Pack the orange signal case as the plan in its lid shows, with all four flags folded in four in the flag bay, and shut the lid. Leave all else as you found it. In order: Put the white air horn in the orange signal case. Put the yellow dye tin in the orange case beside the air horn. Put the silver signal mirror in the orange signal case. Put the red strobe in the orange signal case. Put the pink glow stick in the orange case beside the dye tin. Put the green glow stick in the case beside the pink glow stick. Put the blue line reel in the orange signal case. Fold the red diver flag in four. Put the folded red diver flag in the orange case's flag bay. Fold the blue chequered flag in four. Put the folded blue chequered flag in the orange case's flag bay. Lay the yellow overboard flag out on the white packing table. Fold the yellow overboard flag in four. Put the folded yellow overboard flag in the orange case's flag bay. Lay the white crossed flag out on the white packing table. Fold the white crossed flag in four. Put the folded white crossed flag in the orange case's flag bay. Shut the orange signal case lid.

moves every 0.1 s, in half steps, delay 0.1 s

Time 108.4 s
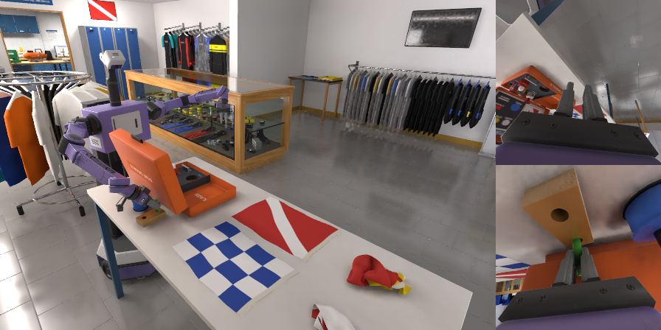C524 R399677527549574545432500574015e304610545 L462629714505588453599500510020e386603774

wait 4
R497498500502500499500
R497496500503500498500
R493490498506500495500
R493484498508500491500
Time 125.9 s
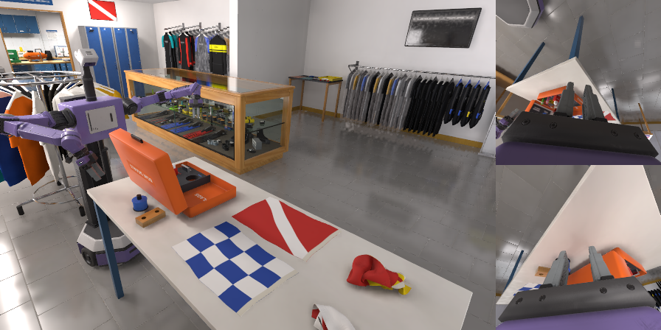C524 R319659561543590506488499599040e214596574 L410629745504588453600500510020e334603805

R497500460500480493503
R497498477
hold
hold
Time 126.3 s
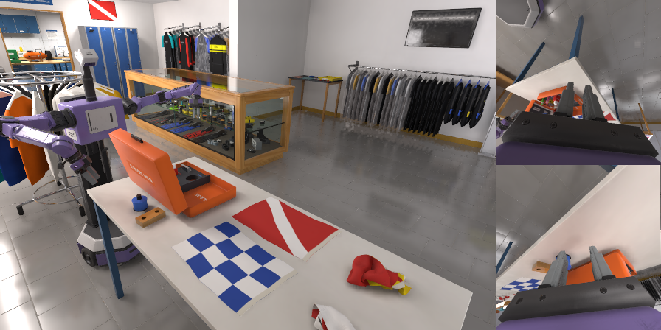C524 R318659554545588512475500597043e214598573 L410629745504588453600500510020e334603805

hold
hold
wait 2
B504500500
B515500500
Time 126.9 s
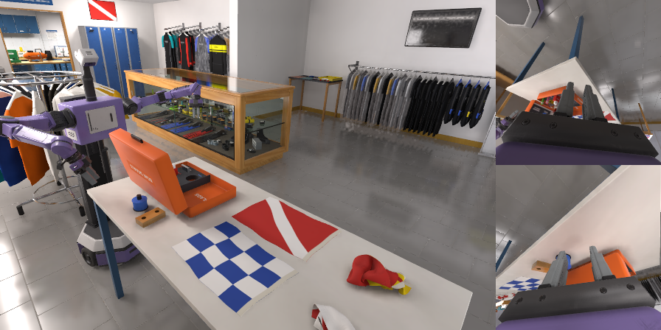C524 R318659553546588512474500597043e214598573 L410629745504588453600500510020e334603805

B531500500
B546500500
B556500500
B561500500
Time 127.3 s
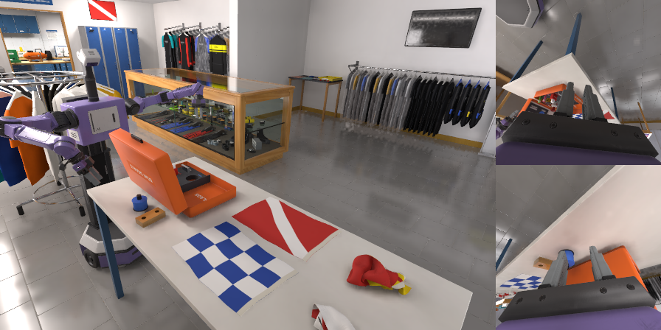C524 R326658548546588512475500597043e223598568 L418628740505588453600500510020e343603800

B559500500
B552500500
B540500500
B526500500
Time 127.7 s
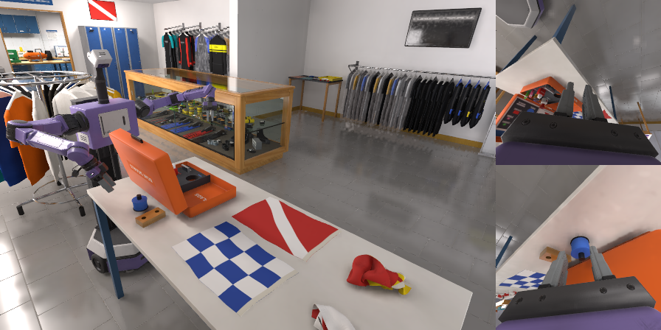C524 R347660535545588512474500597043e243598556 L439629727504588453600501510020e363603788

hold
hold
hold
hold
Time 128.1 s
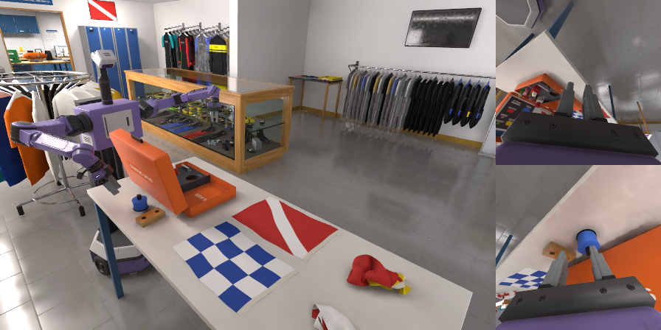C524 R353660532545588512474500597043e249598552 L445629723504588453600501510020e369603784

hold
hold
hold
hold
